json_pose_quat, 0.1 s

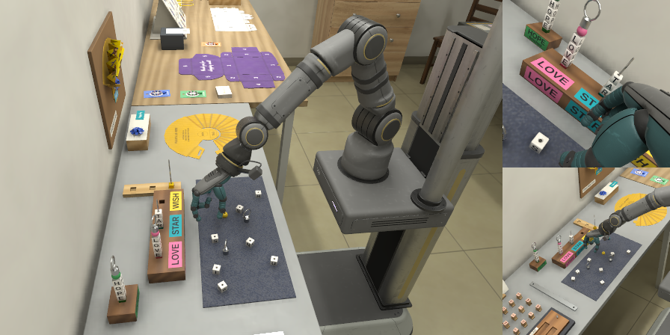R 523 192 52, -2 26 -96, 100 8 0, 22, tips 13 15 105, 12 64 105, 6 37 62. Camera 546 812 665, -15 -78 -60, -99 15 5
{"arm": {"position": [0.523, 0.192, 0.052], "rotation": [0.096, -0.673, -0.728, -0.092], "gripper": 0.022, "thumb": [0.013, 0.015, 0.105], "index": [0.012, 0.064, 0.105], "middle": [0.006, 0.037, 0.062]}}

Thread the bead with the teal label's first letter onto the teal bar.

{"arm": {"position": [0.514, 0.208, 0.037], "rotation": [0.094, -0.664, -0.737, -0.082]}}
